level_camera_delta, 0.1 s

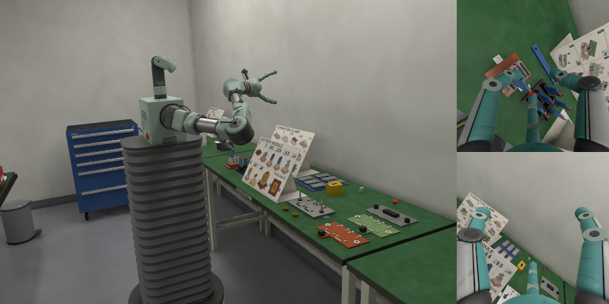R 187 116 1721, 74 7 66, 67 -3 -74, 142, tips 0 -82 147, 71 41 147, -71 41 147. L -2 552 2372, 56 77 31, 73 -63 26, 53, tips 0 40 146, 26 -15 151, -28 -17 152. Base. Camera 1504, -1 24 97, 100 6 0

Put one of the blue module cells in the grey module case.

R500500500500500500500 L496504510492500497485t500501501i497500500m503502499
